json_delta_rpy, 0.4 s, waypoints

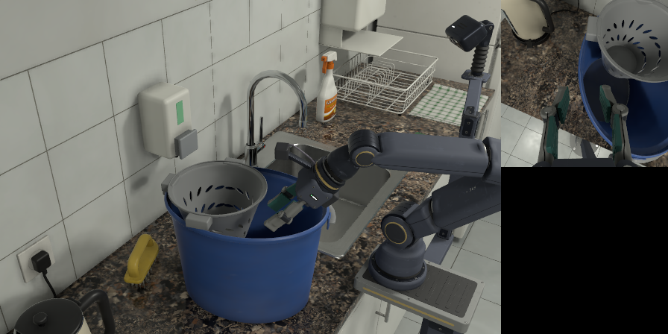R 295 256 1245, 64 20 -74, 41 -90 12, 43. Camera -133 991 1877, 47 -71 -53, -84 -55 -1

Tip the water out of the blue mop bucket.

{"arm": {"position": {"x": 60.8, "y": 22.7, "z": -99.1}, "rotation": {"roll": 0.3, "pitch": -0.4, "yaw": 0.4}}}
